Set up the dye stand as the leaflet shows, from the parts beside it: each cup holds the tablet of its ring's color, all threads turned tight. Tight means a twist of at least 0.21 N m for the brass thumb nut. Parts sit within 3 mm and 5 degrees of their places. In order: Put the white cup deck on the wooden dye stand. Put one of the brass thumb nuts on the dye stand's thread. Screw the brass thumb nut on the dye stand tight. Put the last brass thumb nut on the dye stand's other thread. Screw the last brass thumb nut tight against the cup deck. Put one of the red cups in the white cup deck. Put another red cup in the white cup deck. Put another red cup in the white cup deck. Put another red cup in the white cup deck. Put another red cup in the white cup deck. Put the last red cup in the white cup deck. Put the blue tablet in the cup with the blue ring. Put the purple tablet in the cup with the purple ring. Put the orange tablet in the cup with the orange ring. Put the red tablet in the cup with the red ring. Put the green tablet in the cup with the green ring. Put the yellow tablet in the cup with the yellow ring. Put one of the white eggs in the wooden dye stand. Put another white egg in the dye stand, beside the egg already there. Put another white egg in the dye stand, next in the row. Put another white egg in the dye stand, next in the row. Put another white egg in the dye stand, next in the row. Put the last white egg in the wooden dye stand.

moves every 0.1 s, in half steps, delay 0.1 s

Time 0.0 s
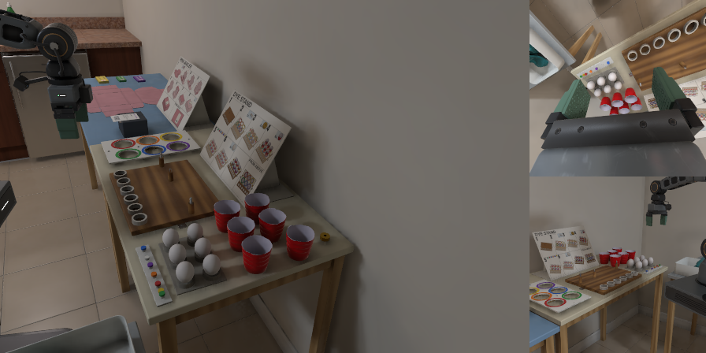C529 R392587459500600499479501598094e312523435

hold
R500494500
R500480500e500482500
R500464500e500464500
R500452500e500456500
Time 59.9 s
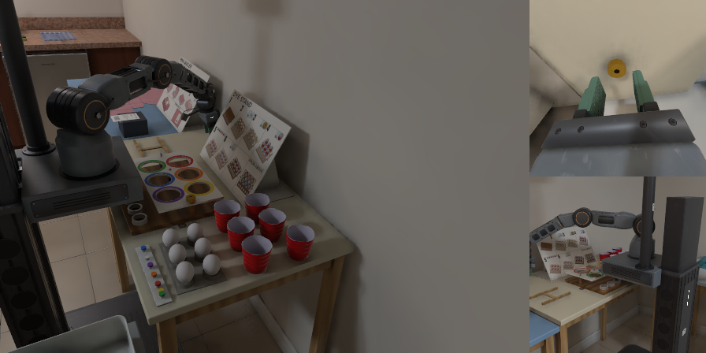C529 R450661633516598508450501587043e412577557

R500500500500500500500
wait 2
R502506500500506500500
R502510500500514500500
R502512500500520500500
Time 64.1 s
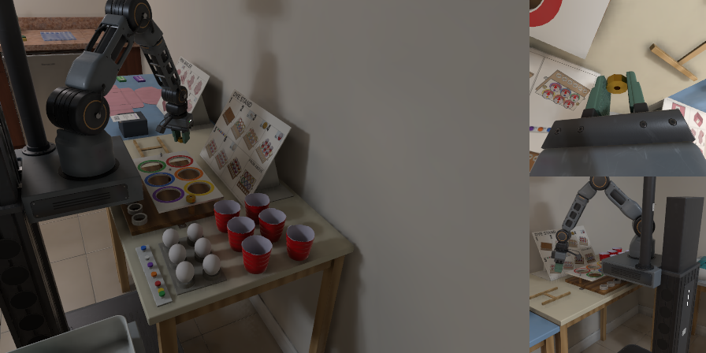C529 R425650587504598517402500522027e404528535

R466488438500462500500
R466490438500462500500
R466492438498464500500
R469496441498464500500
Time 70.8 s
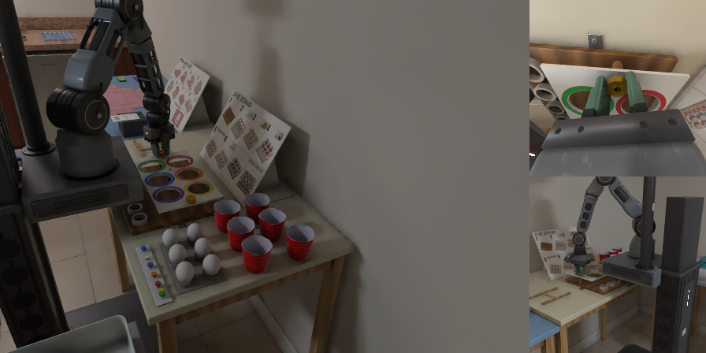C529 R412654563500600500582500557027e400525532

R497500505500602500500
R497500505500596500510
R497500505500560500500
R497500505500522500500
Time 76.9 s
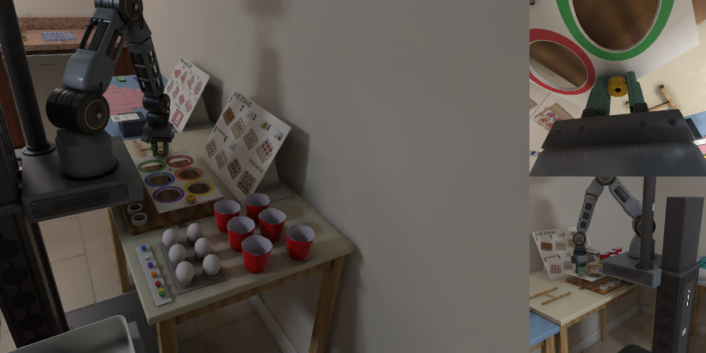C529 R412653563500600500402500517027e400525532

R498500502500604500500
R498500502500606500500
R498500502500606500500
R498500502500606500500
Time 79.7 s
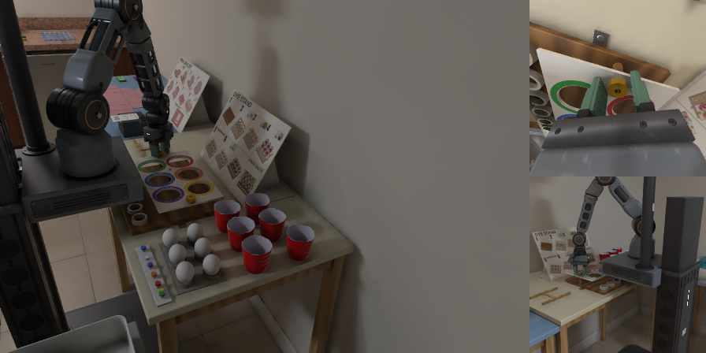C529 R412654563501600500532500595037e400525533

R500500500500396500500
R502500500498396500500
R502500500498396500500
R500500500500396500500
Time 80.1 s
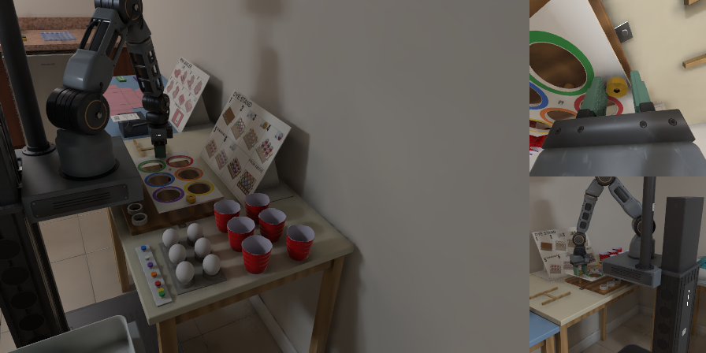C529 R412654563500600500455501590037e400526533

R500500500500398500500
R500500500500398500500
R500500500500398500500
R500500498500396500500
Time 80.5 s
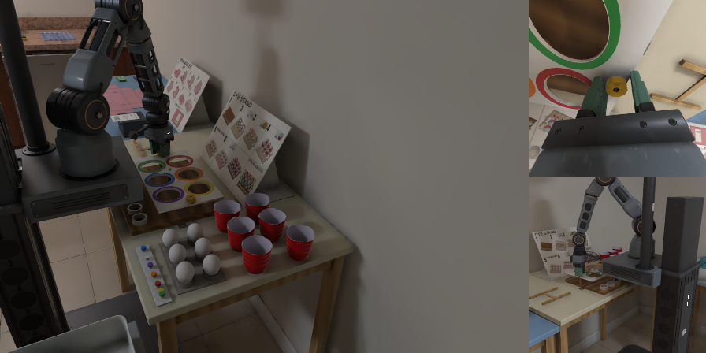C529 R412654563501600500405500533037e400525533

R500500500500396500500
R500500500498398500500
R500500500498396500500
R500500500500396500500
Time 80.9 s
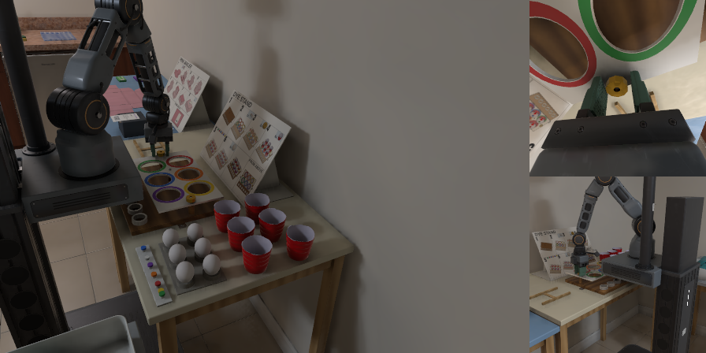C529 R412654563500600499410500456037e400526533

R500500500500396500500
R500500500500398500500
R500500500500398500500
R500500500500396500500
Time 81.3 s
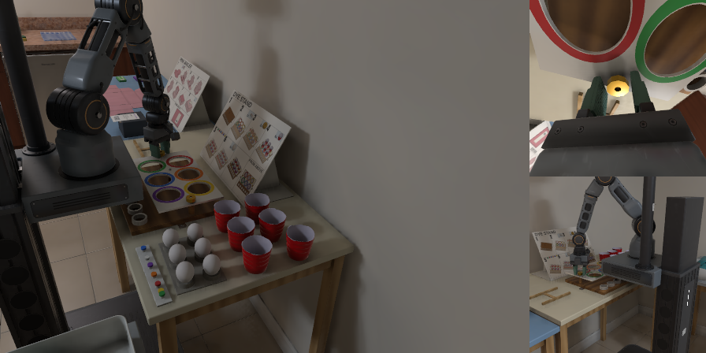C529 R412654563500600500477500403037e400526533

R500498500500396500500
R500498500500396500500
R500500500500398500500
R500500500500404500500
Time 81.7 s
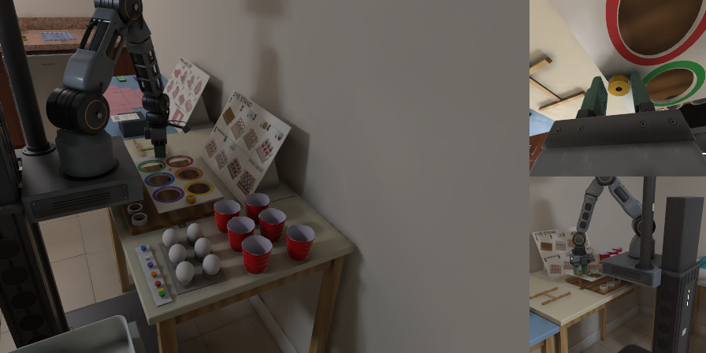C529 R412654563501600500544500410037e400525533

R500500500500440500500
R500500498500478500500
hold
R502500500500502500463
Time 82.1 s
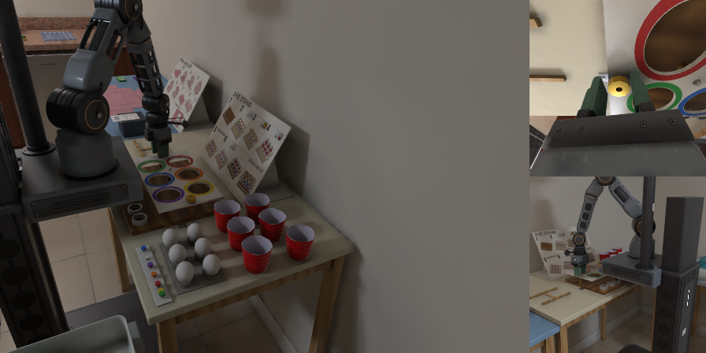C529 R412654563501600500567500426037e400525533

hold
hold
hold
hold
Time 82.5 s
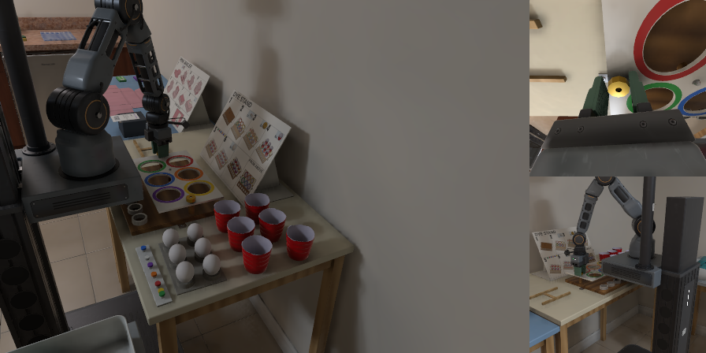C529 R412654563501600500566500425027e400525533

hold
hold
hold
R498500502500542500500
R498500502500586500500
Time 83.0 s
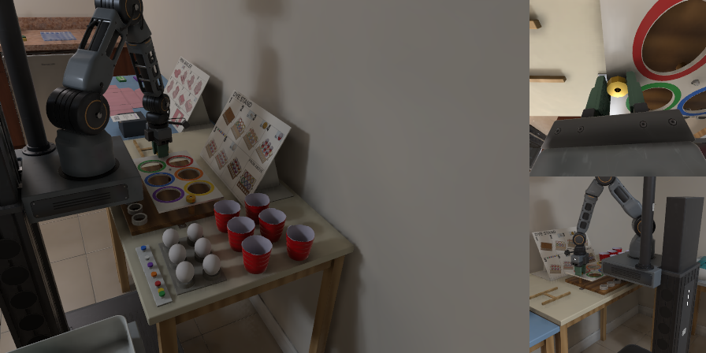C529 R412654563501600500556500417027e400525533

R498500502500602500500
R498500502500604500500
R498500502500604500500
R498500502500604500500
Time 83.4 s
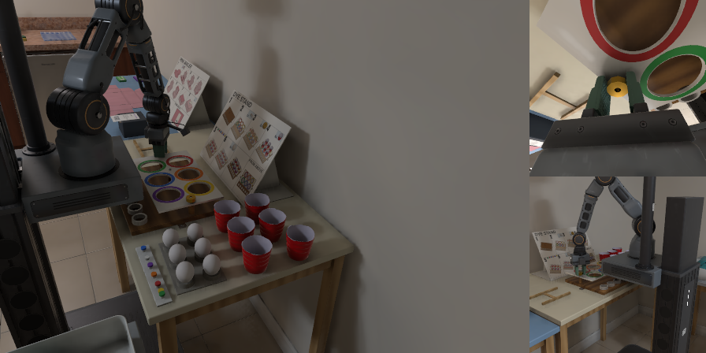C529 R412654563500600500483500402027e400525533

R498500502500604500500
R498500502500604500500
R498500502500606500500
R498500502500604500500
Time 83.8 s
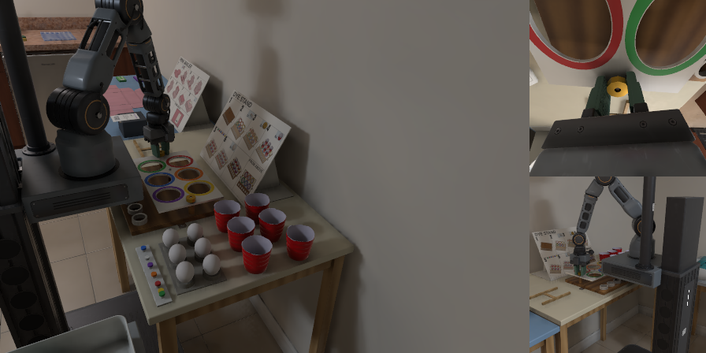C529 R412654563500600500418500443027e400526533

R498500502500604500500
R498500502500604500500
R498500502500606500500
R498500502500604498500
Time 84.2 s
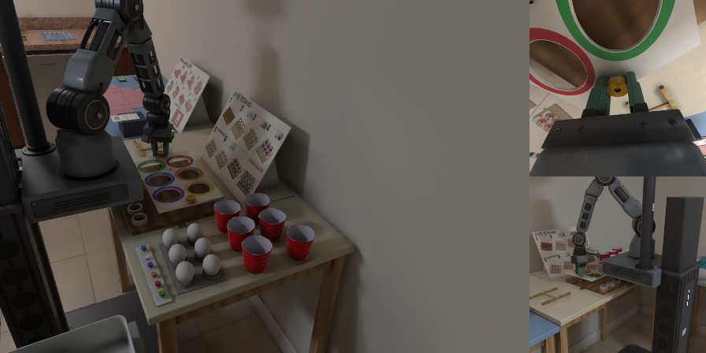C529 R412654563500600500401500517027e400526533

R498500502500604498500
R498500502500606500500
R498500502500604500500
R498500502500604500500
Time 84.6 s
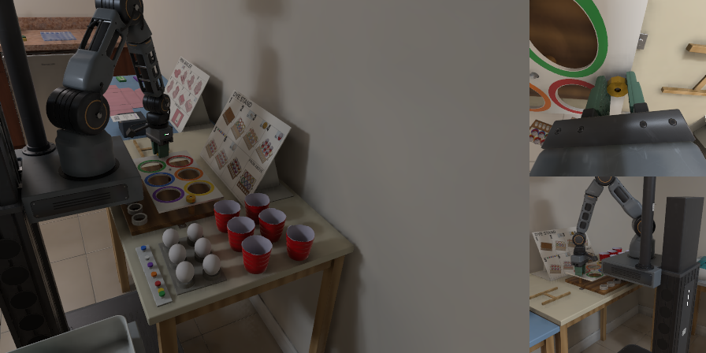C529 R412654563500600500442500581027e400526533

R498500502500606500500
R498500502500604500500
R498500502500604498500
R498500502500604498500
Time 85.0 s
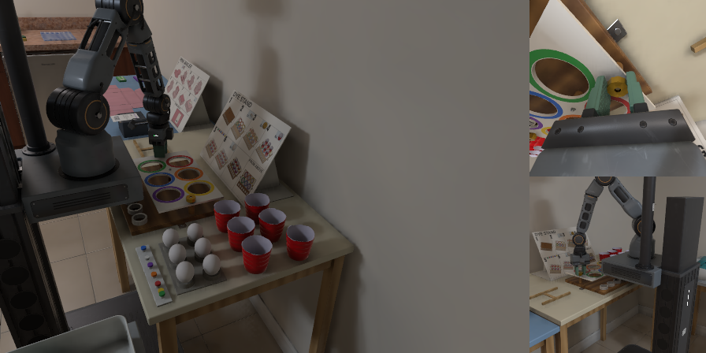C529 R412654563500600500516500599027e400526533

R498500502500604500500
R498500502500604500500
R498500502502606500500
R498500502502606500500
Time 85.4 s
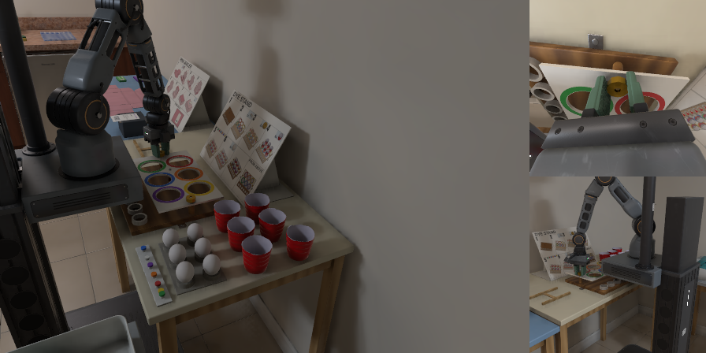C529 R412654563500600500581500559027e400526533

R498500502500604500500
R498500502500596500510
R498500502500562500500
hold
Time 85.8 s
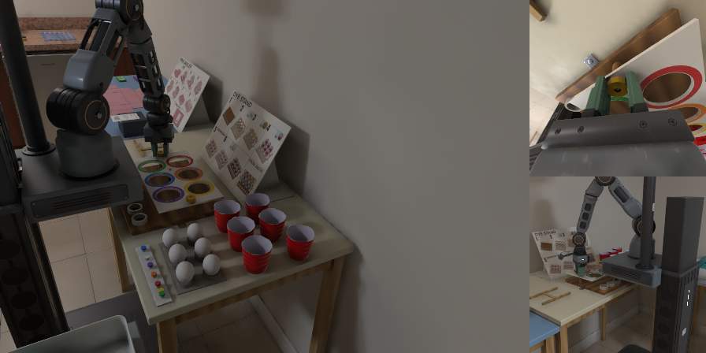C529 R412654563500600500600500498027e401526533

R498500502500504498500
hold
hold
R500500500500494502500
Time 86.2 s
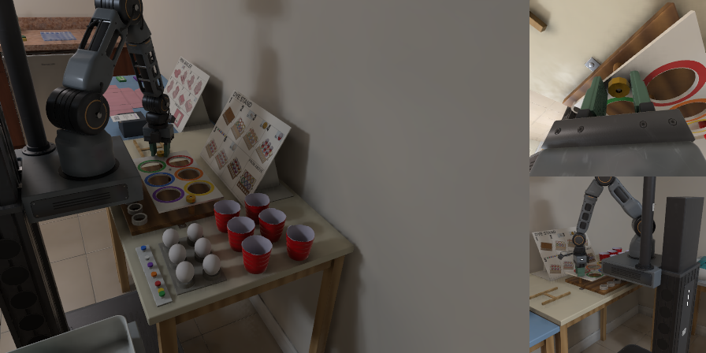C529 R412654563501600499600499496037e400526533

R500500500500456502500
R500500500500418500500
R500500498500400500500
R500500500500396500500
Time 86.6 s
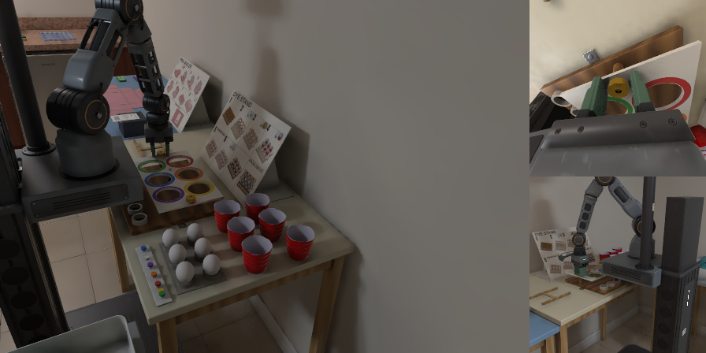C529 R412654563500600500589500546037e400526533

R500498500500398500500
R500500500500396500500
R500500500500396500500
R500500500500398500500
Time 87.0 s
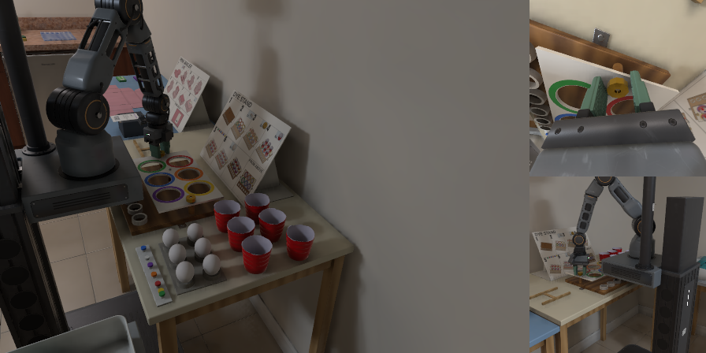C529 R412654563501600500530500595037e400526533

R500500500500398500500
R500500500500396500500
R500500500500396500500
R500500498498398500500
